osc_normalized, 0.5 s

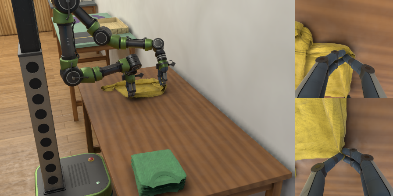R 401 -120 39, 0 0 -100, 12 -99 0, 0, tips 0 -9 146, 12 4 147, -12 5 147. L 626 -74 60, 1 -1 -100, 3 -100 1, 0, tips 0 6 146, 12 -4 148, -12 -4 148. Base. Camera -51 -1871 876, 27 86 -43, 95 -31 -3

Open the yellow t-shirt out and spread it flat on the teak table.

[-0.263, -0.060, 0.049, 0.002, 0.001, -0.089, 1.00, 0.000, 0.000, 0.000, 0.000, 0.000, 0.000, 0.000, 0.000, 0.000, 0.039, -0.174, 0.000, -0.037, -0.069, -0.025, 0.99, 0.000, 0.000, 0.000, 0.000, 0.000, 0.000, 0.000, 0.000, 0.000, 0.000, 0.000, 0.000]
